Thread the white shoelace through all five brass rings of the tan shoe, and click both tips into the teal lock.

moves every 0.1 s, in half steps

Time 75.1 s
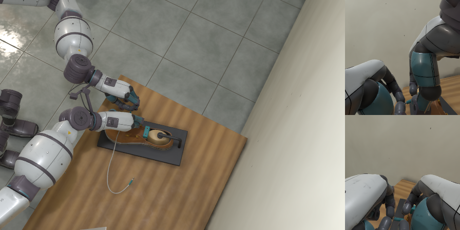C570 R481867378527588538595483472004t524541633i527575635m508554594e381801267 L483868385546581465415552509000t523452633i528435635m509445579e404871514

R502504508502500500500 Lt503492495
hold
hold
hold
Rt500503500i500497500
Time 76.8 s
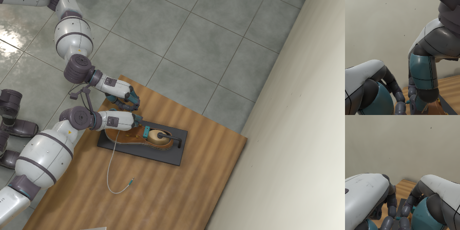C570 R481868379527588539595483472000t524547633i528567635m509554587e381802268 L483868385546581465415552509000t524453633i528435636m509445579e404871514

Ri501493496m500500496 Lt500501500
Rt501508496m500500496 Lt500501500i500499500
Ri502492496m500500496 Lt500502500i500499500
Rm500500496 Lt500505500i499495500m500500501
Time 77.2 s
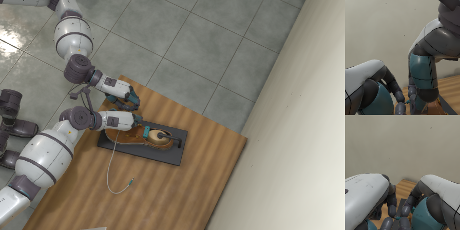C570 R481868379527588539595483472000t524547633i528567635m509554582e381802268 L483868385546581465415552509000t524454633i528433636m509445579e404871514

Rm500501497 Lt500507500i498489499m500501506
Lt500504500i499491499m500500507
Rt501509496i501492495m500502499 Li499496500m500500507
Lt500499500m500500507
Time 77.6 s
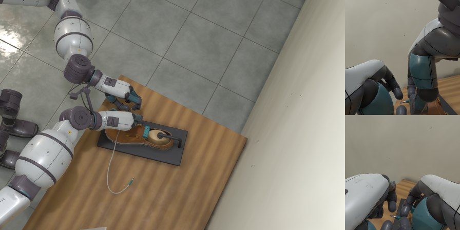C570 R481868379527588539595483472000t524548633i529567635m509556579e382802268 L483868385546581465415552509004t524459633i526424635m509445587e404871514

Li500501500m500501506
L500500502
R499498496e497494496 L502498508m500500502
R499496484502500500500e487488488 L502498512
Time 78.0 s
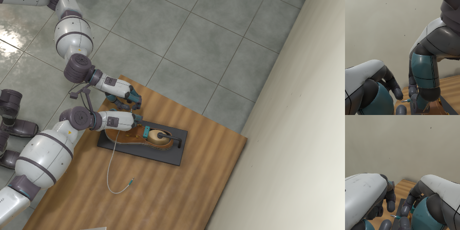C570 R481868379527588539595483472000t524548633i529567635m509556579e381801268 L483868386546581465415552509003t524459633i527425635m509446592e403871514

R499492464504500499500 L502498512498502498500
R500492439506502499500 L505500505493504497500m500500501
R499492413510504498500e434502454 L505502495489506498500
R501492394513506495500e418496445 L507502484487506496500
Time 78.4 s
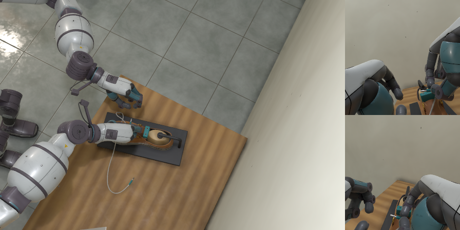C570 R481866365529586543594484469000t524548633i529567635m509556579e373801261 L484868386546579460416553508003t524459633i527425635m509446593e402871517

R502488385515506495500 L506502478485506497500
R502490385516506497500 L508502478485506497500
R500490388514504497500e418498459 L508504480485506497500
R501490394514504497500e426492466 L508504480485506497500
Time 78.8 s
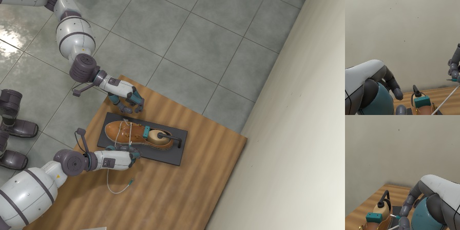C570 R482864343533580550592485465000t524548633i529567636m509556579e356800252 L486868381546574450417556507003t524458633i527425635m509446593e400874516

R503490400513506495500e435488472 L508504478483506495500
R501490404512506498500e440494477 L508502480483506495500
R500492406512504498500e445494480 L506508480485506497500
R500490416512504498500e454492485 L508502480485506497500
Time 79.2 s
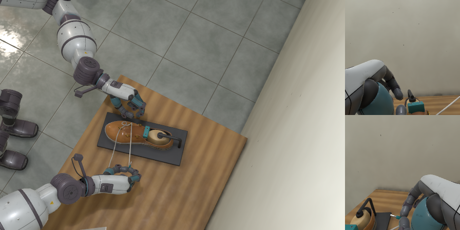C570 R483861324536575556591486460000t524548633i529567636m509556579e344798247 L487868377545567441419559504003t524458633i527425635m509446593e397877514

R501496431510504498500e465492489 L508506478485506497500
R503500465 L508504478485506497500
R505506505502500502500 L506506480485506497500
R507518554501498504500 L507508482489504496500e489516484
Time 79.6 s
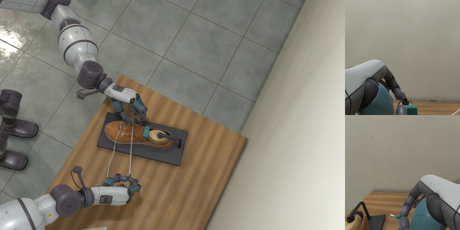C570 R483862320536573558590488459000t524548633i529567636m509556579e340798246 L488869372544560433420560501003t524458633i527425635m509446593e394881510

R511524586499498506500 L506508487493502497500e493512487
R512530604500498508500 L506508489
R514532609500498508500e573522530 L504512489498500500500
R513534606499498506500e572524533 L504510489
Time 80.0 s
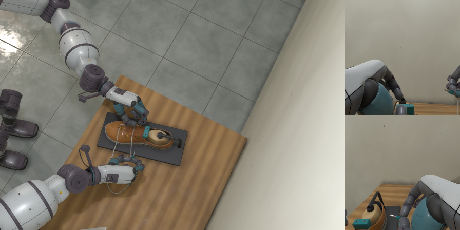C570 R485868340531575558592493460000t524548633i529567636m509556579e352802250 L490871370544558431421561500003t524458633i527425635m509446593e394883507

R511532596499498506500e568522533 L504510489
R507534574499498506500t502508496i501491494e553524528 L504510491
R505532548e534520520 L502508491
R502528522 L502508491
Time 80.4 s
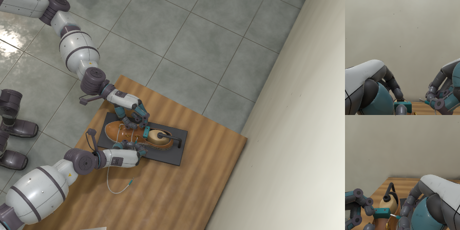C570 R487875353528576558592495461000t524548633i528567635m509556579e363806256 L490873368544558431421561500003t524458633i527425635m509446593e393884505

R499524506 L501506494
R500512500 L501504496
hold
hold
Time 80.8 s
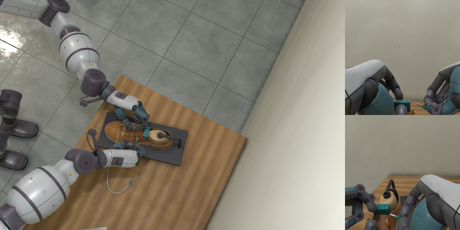C570 R487877354528576558592495461000t524548633i528567635m509556579e364808256 L490874367544558431421561500003t524458633i527425635m509446593e393885504

hold
hold
R498504500491500498500
R498510502483500495500
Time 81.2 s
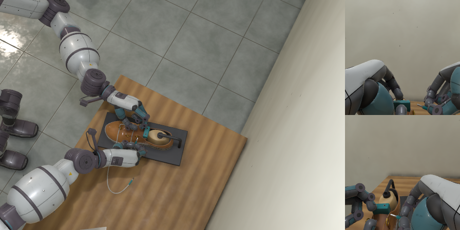C570 R486877354529578556592493462000t524548633i528567635m509556579e364808257 L490874367544558431421561500003t524458633i527425635m509446593e393885504

R497516507474500491500
R497516507471500489500 L500500500502498498500
R498512509476500491500
R502504510485500495500 L500500500504496497500
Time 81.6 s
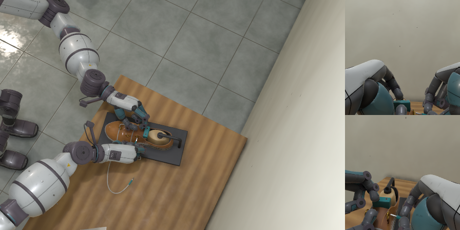C570 R486880354534584542591481464000t524548633i528567635m509556579e366811258 L490874367545558432421562500003t524458633i527425635m509446593e393885504

R503502514e516496509 L500500502505496495500
R503498516 L500500502507494495500
R502498512 L500502502505494495500
R502498510 L500502500504496497500
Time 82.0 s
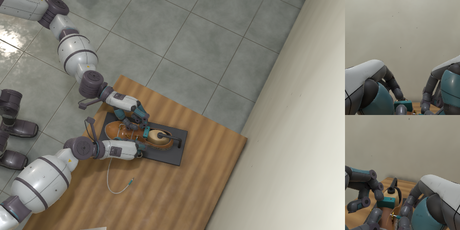C570 R487880357535585541591480464000t524548633i528567635m509556579e369810260 L491874368550559436423564500003t524458633i527425635m509446593e392886502

L498502500502498498500
hold
hold
hold
hold
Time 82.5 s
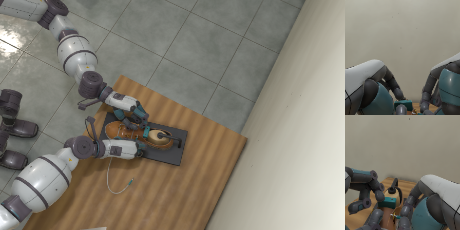C570 R487880357535585541591480464000t524548633i528567635m509556579e369811260 L491874368551559437424565500003t524458633i527425635m509446593e391887502

R500498500500498498500 L499500496510500498500
R500498502497498496500 L496500493520498496500
R500498502495498495500 L494496491529496494500e541470500
R500498502495498495500 L492498489536494495500e548466495
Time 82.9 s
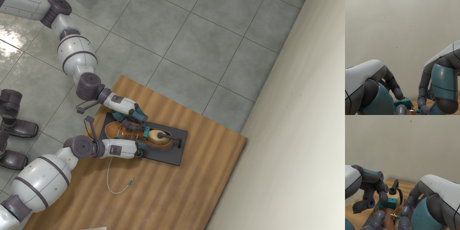C570 R487880357536585539591477466000t524548633i528567635m509556579e369811260 L490874367554565447426567508003t524458633i527425635m509446593e395884502

R501498504495498495500 L492498489540494494500e549464490
R501498506 L491500487540496494500
R501500506505498497500 L494502489535496493500
R501500504511498496500 L498506488530496496500
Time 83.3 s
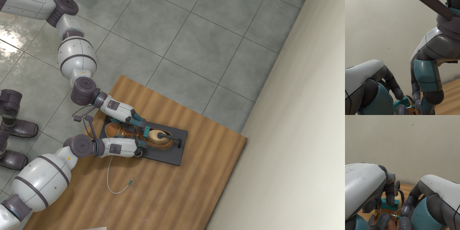C570 R487879359538583540591475467000t525548633i528567635m509556579e369812260 L489875366558574466429566522003t524458633i527425635m509446593e404878499

R500504502519498492500 L502510489524498497500
R500502502522498489500 L504510489518498498500
R500506500522500489500e474536493 L507510493514498497500
R500502500519500492500 L505508493510498498500
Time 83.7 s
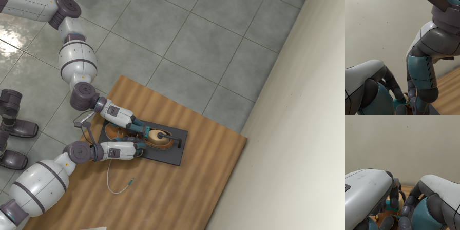C570 R488879360542575552590474464000t524548633i528567635m509556579e365818259 L490877364560576476429565529003t524458633i527425635m509446593e407877495

R500502500511500496500 L504504497506500499500
R500502500
hold
hold
Lt500497500i500503500
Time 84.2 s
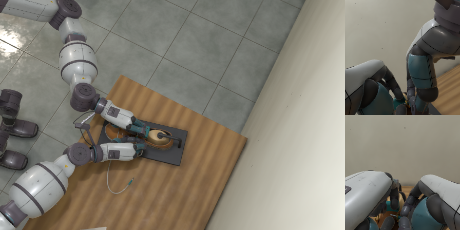C570 R488879360543572554589474463000t525548633i528567635m509556579e363820259 L490877364560577478430564530003t524458633i527425635m509446593e408876494

Lt501495500i501505500
hold
Lt500496500i500505500
Lt500497500i500505500
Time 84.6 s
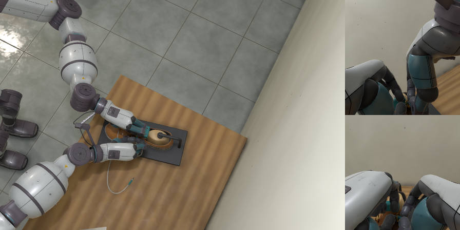C570 R488879360543572554589474463000t525548633i528567635m509556579e363820259 L490877364560577478430564530000t524453633i527431635m509446593e408876494

Lt500502500i501505500
Lt500500499i500500499
Lt500498498i500500498m500500497
Li500500499m500500496
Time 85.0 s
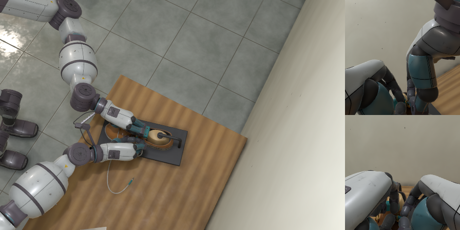C570 R488879360543572554589475463000t525548633i528567635m509556579e363820259 L490877364560577478430564530000t524453632i528433634m509446591e408876494

Lt500497499i500502499m500501496
L500500500t500497499i500502500m500500497
Lt500496499i500502499m500500497
Lt501496499m500500497
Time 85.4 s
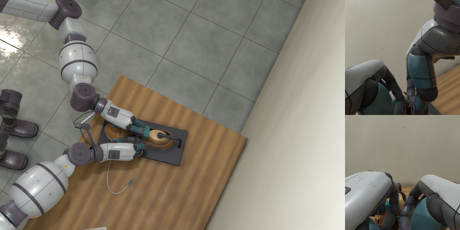C570 R488879360543572554589475463000t525548633i528567635m509556579e363820259 L490877364560577477430564530000t524452632i528434634m509446587e408876494

Rt501506498i501493496 Lt501495498i501503499m500500497
Rt500502499i500497498 Lm500499497
Rt500499500i500501500 Lt501494498i501505498m500499497
Lm500499497
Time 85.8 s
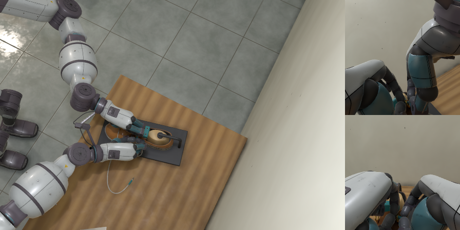C570 R488879360543572554589475463000t524547633i528568635m509556579e363820259 L490877364560577478430564530000t524452633i528435635m509445583e408876494

Rt500498500i500501500 Lt501493497i501506497
Ri500501500 Lt501492496i501507496m500500498
Rt500497500i500503500 Lt501491496m500500498
Rt500495500i499507500m500499504
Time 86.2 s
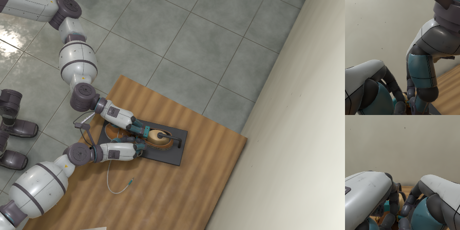C570 R488879360543572554589475463000t524545633i528570635m509556579e363820259 L490877364560577478430564530000t524452633i528435635m509445580e408876494

Rt500496500i499507500m500500507
Rt500498500i499504500m500500507
Rm500500507 Lm500499499
R500498498i500499500m500499506 L500500502500498500500
